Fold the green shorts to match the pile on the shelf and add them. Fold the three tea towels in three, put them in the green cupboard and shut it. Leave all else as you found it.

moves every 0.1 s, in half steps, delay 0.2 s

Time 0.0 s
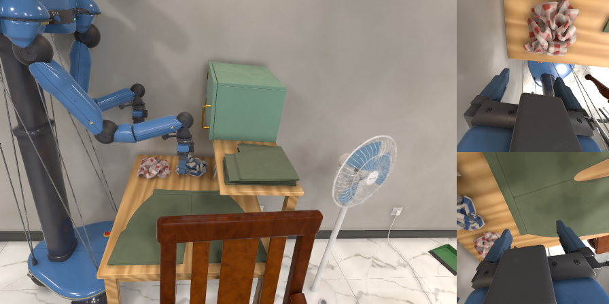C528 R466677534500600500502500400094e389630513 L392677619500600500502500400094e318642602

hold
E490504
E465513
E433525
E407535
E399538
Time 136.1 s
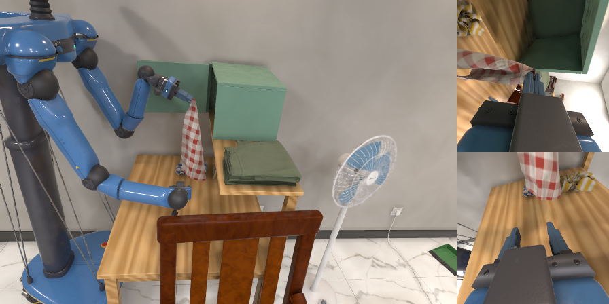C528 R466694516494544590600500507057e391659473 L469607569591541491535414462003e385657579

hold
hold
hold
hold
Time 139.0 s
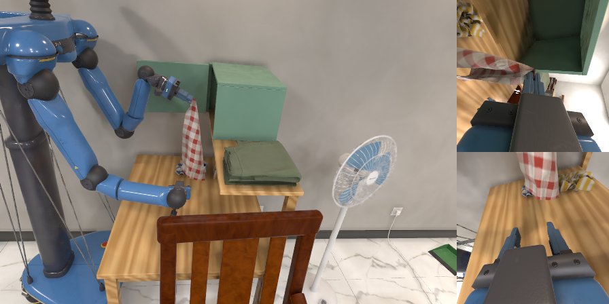C528 R466694516496545589600500504057e390659474 L469607569591541494536414463003e385657579

R480496522496526500500 L500494502500472498500
R482496521496526500500 L498494502500470498500
R482496521496526500500 L498494502502470498500
R482496521496526500500 L500494504502470498500
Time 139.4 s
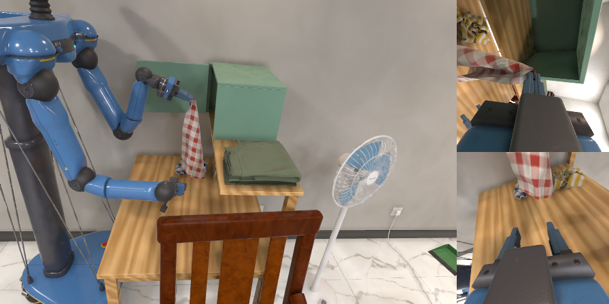C528 R462694521512548587599501486057e377664476 L469606570591540512541414471003e385656573

R482498521496526500500 L500492504500470498500
R482498521496526500500 L498492502500470498500
R484496521496526500500 L498494502500470500500
R484496523496526502500 L498494502500472500500
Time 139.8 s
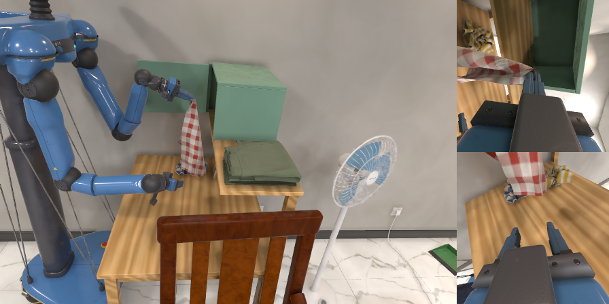C528 R458693526529551581594501466057e363667478 L469604571586538533546413481003e386654567

R482498527496528502500 L498494502500472498500
R482498531498528500500 L498494502500470498500
R480496534498526500500 L496492502502470500500
R481494536498526502500 L496492502502470500500
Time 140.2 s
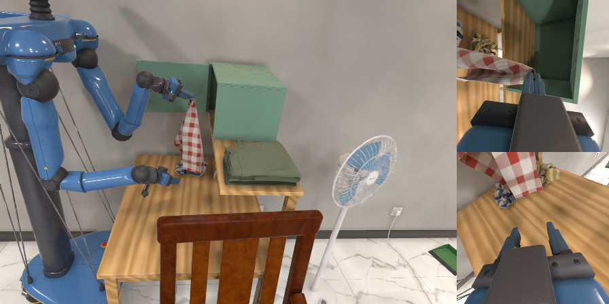C528 R454692532544554572585500447057e351667478 L469603571577538552548413492003e389651561

R483496537500528502500 L498494500500470500500
R485496537500528500500 L498494500500472500500
R485496537500528500500 L496494500500472500500
R485496537500528502500 L496492500500470500500
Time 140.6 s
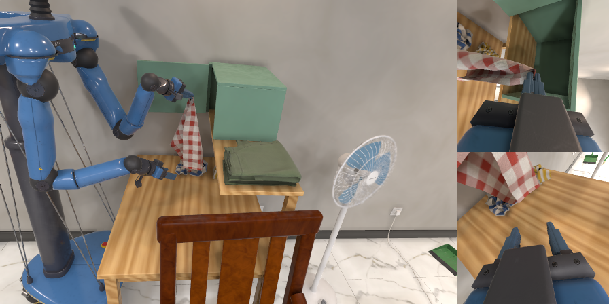C528 R450691541560555559570500429057e342666473 L468602571561537570549413504003e393645554

R483496535498528502500 L498492500500470500500
R484496533498526500500 L498494500500472500500
R488496529500522500500 L496496500500478500500
R492496521500516502500 L496496500500484500500
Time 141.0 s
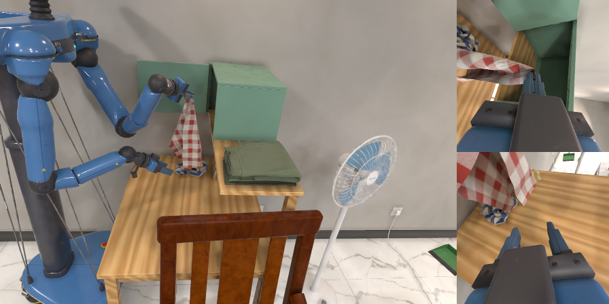C528 R446691549570556544554499416057e345666470 L467600571544537582547413515003e398640551

R495498508500508502500
hold
hold
hold
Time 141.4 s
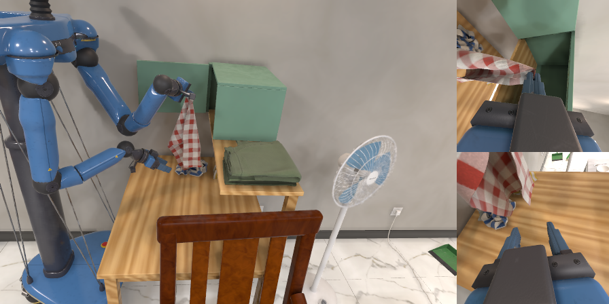C528 R445690552573556539547500412057e347666471 L467600571538537585546413518003e400638550

hold
hold
hold
hold
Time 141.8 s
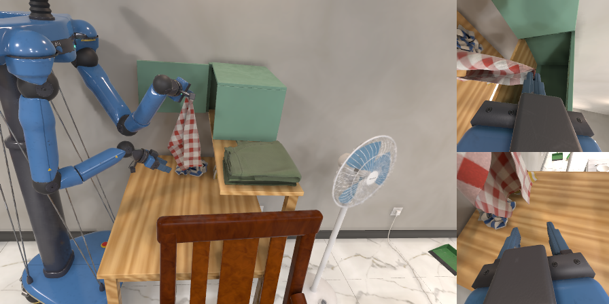C528 R445690552573556539547500412057e347666471 L467600571538537585546413518003e400638550

hold
hold
hold
hold
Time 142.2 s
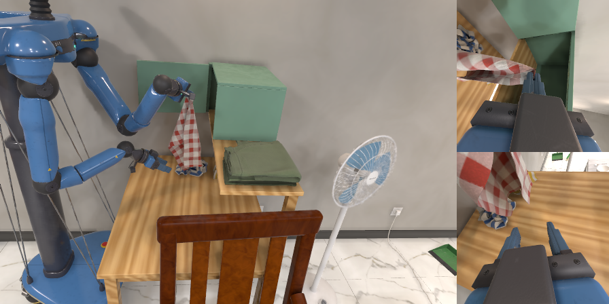C528 R445690552573556539547500412057e347666471 L467600571538537585546413518003e400638550

hold
hold
hold
hold
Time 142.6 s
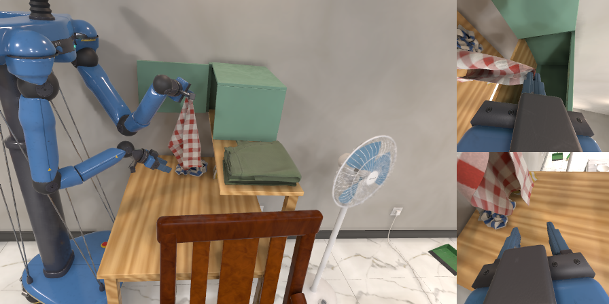C528 R445690552573556539547500412057e347666471 L467600571538537585546413518003e400638550

hold
hold
hold
hold
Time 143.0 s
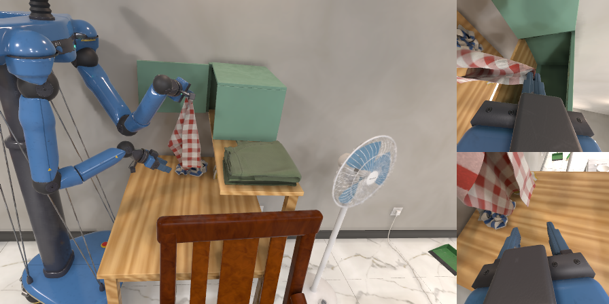C528 R445690552573556539547500412057e347666471 L467600571538537585546413518003e400638550

hold
R509500507502504498497
R521500516502508494500
R534502524501510492500
R542502529503512492500
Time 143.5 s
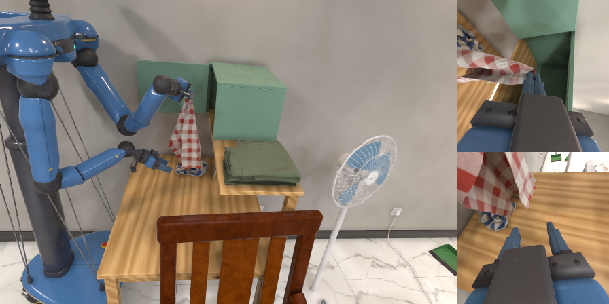C528 R447690553575554537545500411057e349667473 L467600571538537585546413518003e400638550

R544502529505514492500
R542504527505514492495
R536508521502508494500
R529508516
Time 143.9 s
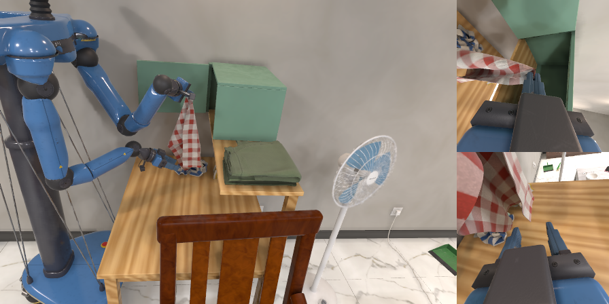C528 R456691559581549532536500407049e355667479 L467600571538537585546413518003e400638550

R527510512
R525514510500500500497
R521512508
R514508505
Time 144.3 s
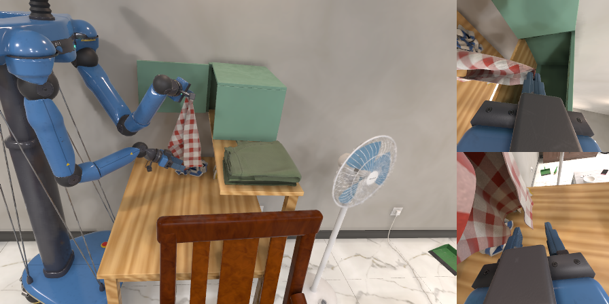C528 R463694563583547530534500406046e361666486 L467600571538537585546413518003e400638550

hold
hold
hold
R500500500
hold
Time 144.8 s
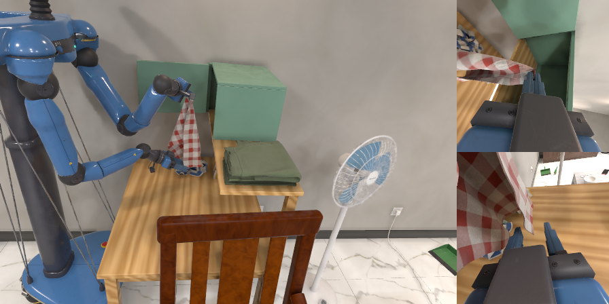C528 R465695563583547530534500406046e362666487 L467600571538537585546413518003e400638550

hold
hold
hold
hold
hold
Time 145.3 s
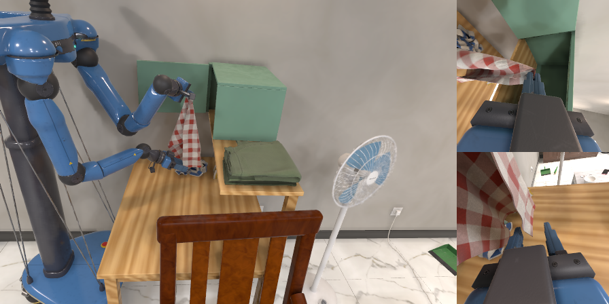C528 R465695563583547530534500406046e362666487 L467600571538537585546413518003e400638550

hold
hold
hold
hold
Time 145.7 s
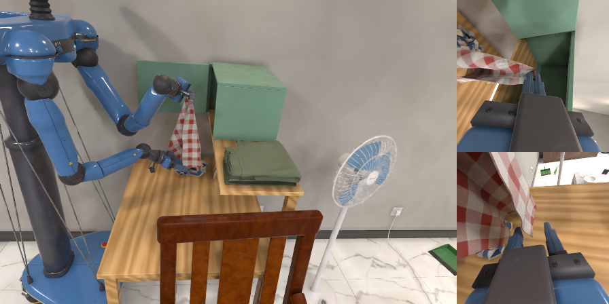C528 R465695563583547530534500406046e362666487 L467600571538537585546413518003e400638550

R502500502500500500489
R504502502500500500476
R504502502
R504502502
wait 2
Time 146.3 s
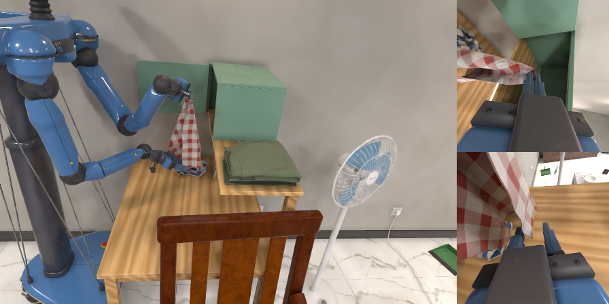C528 R466695564583547530534500406033e363666488 L467600571538537585546413518003e400638550

R500500500500500500488
hold
hold
hold
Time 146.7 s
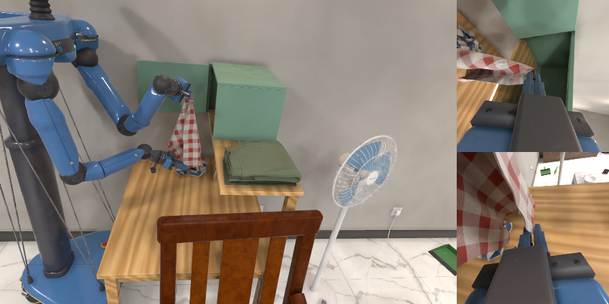C528 R466696564583547530534500406010e363666488 L467600571538537585546413518003e400638550

R500498500500500500495
R500498500500500500495
hold
hold
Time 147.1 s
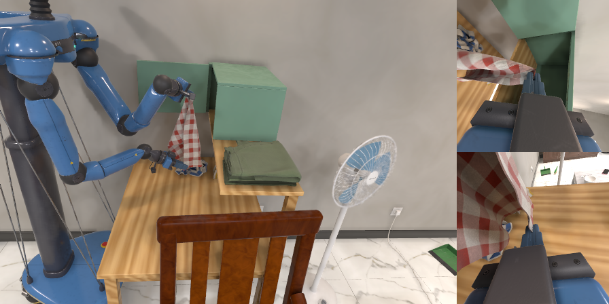C528 R467695564583547530534500406002e363666488 L467600571538537585546413518003e400638550

hold
hold
hold
hold
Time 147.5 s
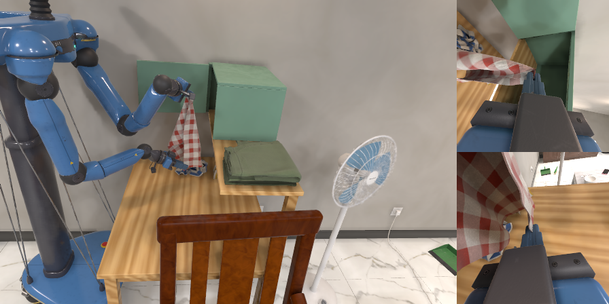C528 R467695564583547530534500406002e363666488 L467600571538537585546413518003e400638550

hold
hold
hold
hold
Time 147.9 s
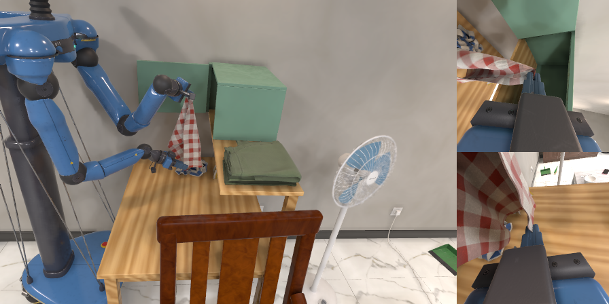C528 R467695564583547530534500406002e363666488 L467600571538537585546413518003e400638550

hold
hold
hold
hold
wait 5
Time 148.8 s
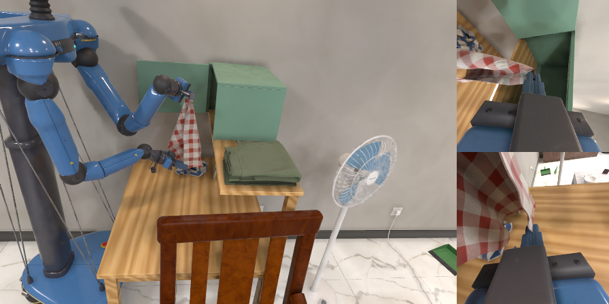C528 R467695564583547530534500406002e363666488 L467600571538537585546413518003e400638550

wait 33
R504500500498496498500 L502500498500506498500
R508500499496494496500 L502502498500514494500
R512500499492490497500 L502504496499522492500
R516498499490488495500 L502504494501528490500
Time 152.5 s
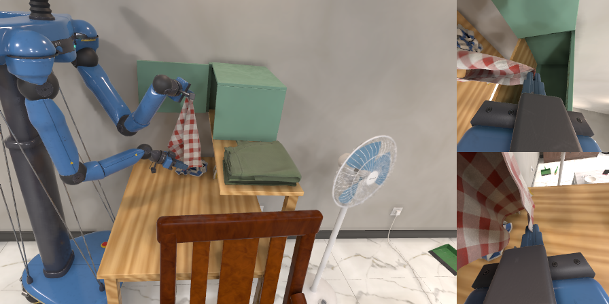C528 R467696564583547531535499407002e363666488 L467600571540537584545413517003e399638550

R518498499490486495500 L503504492501530488500
R518500499488486495500 L503504492501530488500
R518500497488486495500 L503504492501530488500
R516500497490486495500 L503504492501530490500
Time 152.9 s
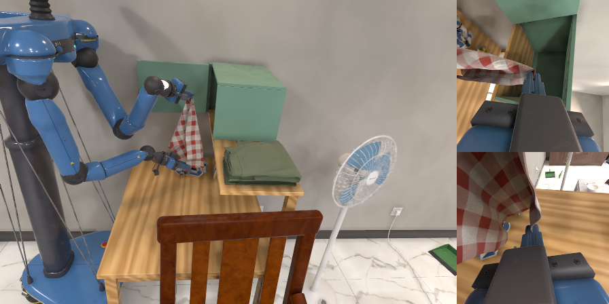C528 R470695564581546535543491410002e364666488 L468601570558533574541409508003e393645553

R518498499490486495500 L501504492501530490500
R518498499488486495500 L499504490501530488500
R518500499487486493500 L499504490501532488500
R518500499487486493500 L497506490501532488500
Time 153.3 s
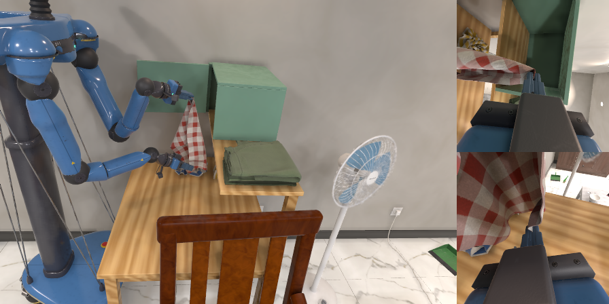C528 R475695563579547540553480418002e367665489 L469602568578526556533406498003e383654560

R518500497488486495500 L495508490501530490500
R516498499490484495500 L495510488499530490500
R518498499489484493500 L493510488497532492500
R518500499489484491500 L491510489498532496500
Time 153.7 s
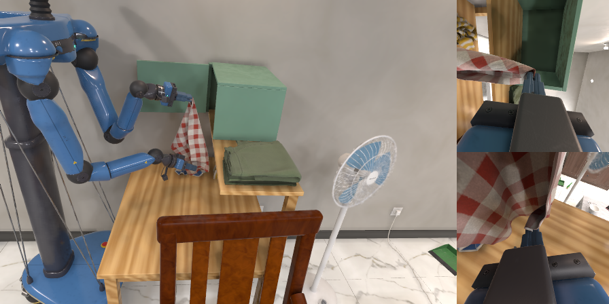C528 R478696563577547543560471425002e369665489 L468604566590519538525404491003e377658566

R516500499487484491500 L491512489498532496500
R516498499487484491500 L491514489496532496500
R518498499489482491500 L489514487496532496500
R518500499489482491500 L487514487498532496500
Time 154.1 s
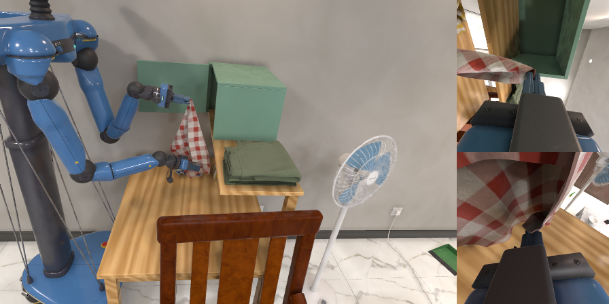C528 R482696562574546549567461436002e372664490 L466606563598516515517402488003e368663574

R516500499487484491500 L487514487498532496500
R516500501487484491500 L485516487496534496500
R518498499487484491500 L483516487496534496500
R516500499487484491500 L483516487496532496500
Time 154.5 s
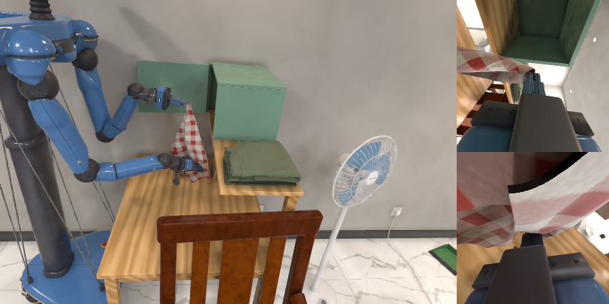C528 R486696562570546554571451449002e376663491 L464609560599513490512402487003e360665580

R514498501489482491500 L483516485496532496500
R514498499489482491500 L481516485496532496500
R516496499487482489500 L475520486496532498500
R516496501487480487500 L469526486496530500500
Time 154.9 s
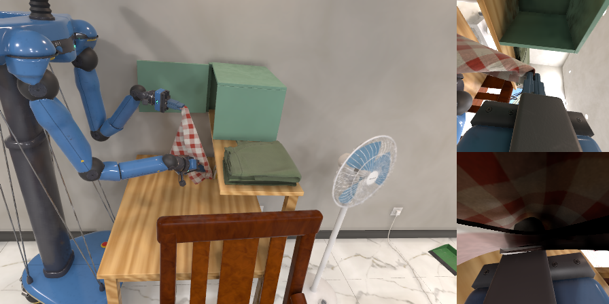C528 R490695562566546559573442464002e380662491 L460613557593510465506401488003e352667584

R516494501487478485500 L461532485496526500500
R516494501487478483500 L455536483496524502500
R516492501487478481500 L453540484496524504500
R514492501487476481500 L451542484496524504500
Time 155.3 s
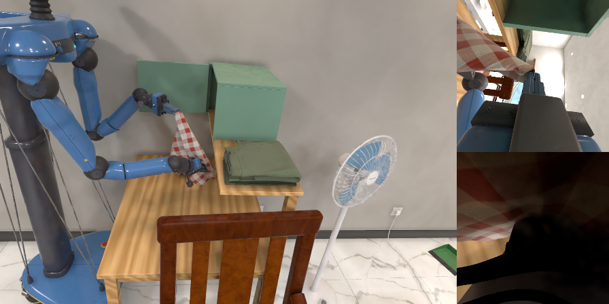C528 R494695562561546564571432481002e385660492 L453619554583508445502401490003e344667585

R514492501487476481500 L451540484496524504500
R512490501489476481500 L451540484498522504500
R508488503489476483500 L451540486498522504500
R508488501487478483500 L449540488498520504500
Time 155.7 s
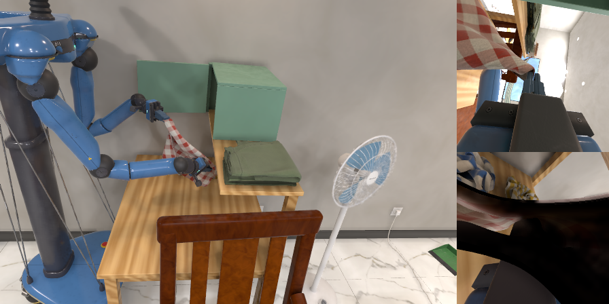C528 R497693562556544570562421501002e390658492 L442628551572508431504400492003e333666584

R506486502489484481500 L449542490500512506500
R502484502493488483500 L449544494504504506500
R500482502493490483500 L449542494506502506500
R500480500493490483500 L449542494508502505500
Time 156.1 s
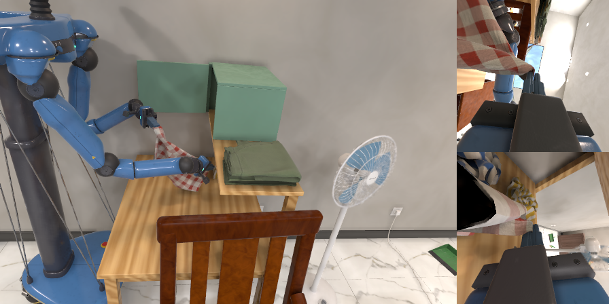C528 R499690563550543575547414518002e395656492 L430639548562511422507401492003e319664581

R498480500495490482500 L450542496508500505500
R498480502495490482500 L450542496506500506500
R498480502495490484500 L450544496506500506500
R498480500495492484500 L452542496506500506500
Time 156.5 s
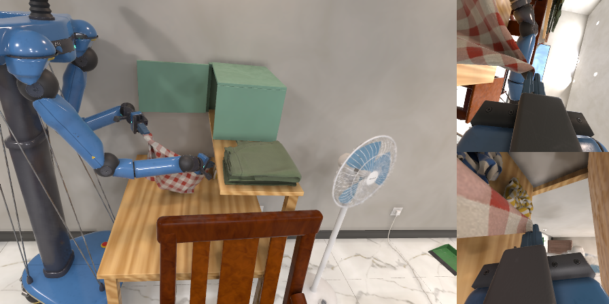C528 R499686563550540577535410525002e395656492 L420647547561517423510401486003e309660579

R498484500495494486500 L462534497506500506500
R498490500495494490500 L472524498
L486512497502502502500
R500498500500500498500 L496502498
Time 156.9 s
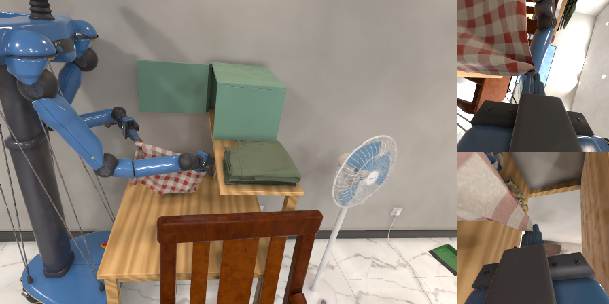C528 R499682564549538578523408531002e394656492 L410656546560523424514403482003e296654577

hold
hold
hold
hold
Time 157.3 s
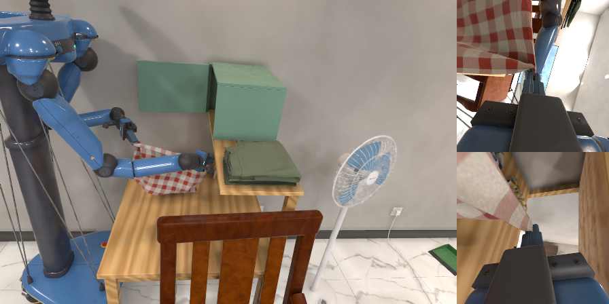C528 R498682564549538579520407532002e394657492 L408657546559524423515403481003e295652576

L500500500
hold
hold
hold
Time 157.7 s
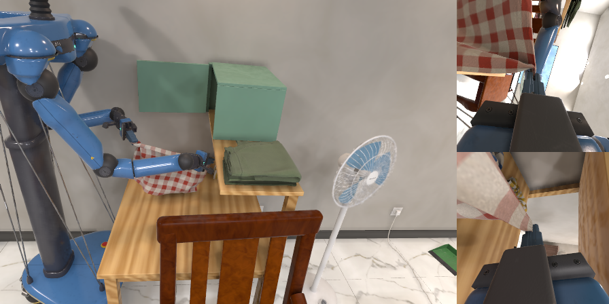C528 R498682564549538579520407532002e394657492 L408657546559524423515403481003e295652576

hold
hold
hold
R501504492498500500500 L499510492
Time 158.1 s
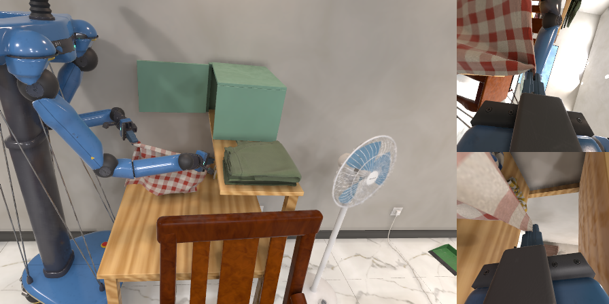C528 R498682564549538579520407532002e394657492 L408657546559524423515403481003e295653576

R503512482496502502500 L499524482502500502500
R504520472496502504500 L498538472504502504500
R505524464494502504500 L499546466506504506500
R505528460492502505500 L499550464506504506500
